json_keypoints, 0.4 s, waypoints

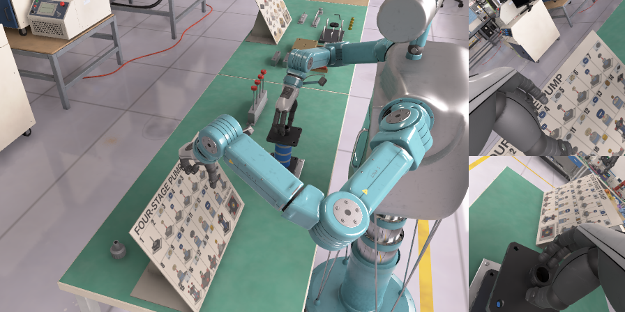R 381 -58 994, -4 3 -100, 32 95 2, 42, tips 15 18 125, 24 75 126, 7 75 125. L 506 386 1108, -5 -13 -99, -94 34 0, 44, tips 15 -6 124, 15 -87 125, 6 -44 74. Base. Camera 191 1106 1783, 24 -75 -62, -95 -30 0
{"right": {"points": [385.3, -61.7, 1114.4, 370.8, -87.0, 993.9, 390.6, -28.7, 995.1], "thumb": [15.3, 18.2, 124.5], "index": [24.2, 74.9, 125.6], "middle": [6.5, 74.5, 125.3]}, "left": {"points": [512.2, 401.6, 1226.4, 475.9, 397.1, 1107.7, 536.4, 375.0, 1107.5], "thumb": [14.8, -6.1, 124.4], "index": [14.7, -87.3, 125.5], "middle": [6.4, -43.6, 74.1]}, "base": [0.0, 0.0, 0.000]}

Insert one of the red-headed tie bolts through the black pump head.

{"right": {"points": [403.3, -91.6, 1166.3, 388.2, -116.3, 1045.9, 412.2, -60.3, 1046.8], "thumb": [14.9, 18.9, 124.5], "index": [23.6, 75.0, 125.5], "middle": [6.5, 74.7, 125.2]}, "left": {"points": [512.1, 401.7, 1226.5, 476.0, 397.0, 1107.8, 536.1, 375.1, 1107.6], "thumb": [14.8, -6.2, 124.4], "index": [14.7, -87.5, 125.5], "middle": [6.4, -43.4, 73.7]}, "base": [0.1, 0.1, 0.000]}
